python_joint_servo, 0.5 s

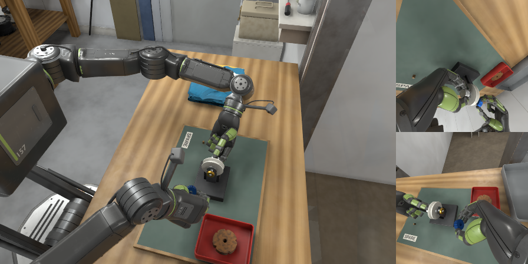R joints 84 34 -70 88 -94 69 -101, 556 -36 106, -24 68 -69, 91 -9 -41, 20, tips 15 31 123, 24 68 125, 6 66 125, -10 43 56, -22 42 51. L joints 87 25 -85 39 139 -90 90, 595 95 93, -24 -97 0, 0 0 100, 15, tips 15 -32 124, 23 -62 125, 6 -62 124, -10 -43 56, -22 -42 51. Torso joints 240. Base. Camera 664 -398 742, -16 65 -74, 97 25 1
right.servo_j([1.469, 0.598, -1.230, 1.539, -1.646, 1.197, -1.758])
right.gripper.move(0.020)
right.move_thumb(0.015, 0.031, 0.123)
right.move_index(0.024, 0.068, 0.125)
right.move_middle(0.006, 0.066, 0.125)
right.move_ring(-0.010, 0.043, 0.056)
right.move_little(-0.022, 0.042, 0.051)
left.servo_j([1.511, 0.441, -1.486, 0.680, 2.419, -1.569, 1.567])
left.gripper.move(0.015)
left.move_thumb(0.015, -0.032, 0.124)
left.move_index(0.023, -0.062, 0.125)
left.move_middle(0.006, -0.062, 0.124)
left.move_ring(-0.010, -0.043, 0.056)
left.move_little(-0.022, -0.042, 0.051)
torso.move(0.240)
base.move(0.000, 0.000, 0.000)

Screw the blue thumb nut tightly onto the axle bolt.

right.servo_j([1.245, 0.598, -1.094, 1.439, -1.461, 0.942, -1.590])
right.gripper.move(0.005)
right.move_thumb(0.016, 0.042, 0.120)
right.move_index(0.023, 0.062, 0.124)
right.move_middle(0.006, 0.060, 0.123)
right.move_ring(-0.011, 0.043, 0.055)
right.move_little(-0.021, 0.042, 0.052)
left.servo_j([1.511, 0.440, -1.486, 0.679, 2.418, -1.569, 1.566])
left.gripper.move(0.000)
left.move_thumb(0.017, -0.049, 0.119)
left.move_index(0.022, -0.054, 0.123)
left.move_middle(0.006, -0.054, 0.121)
left.move_little(-0.021, -0.041, 0.051)
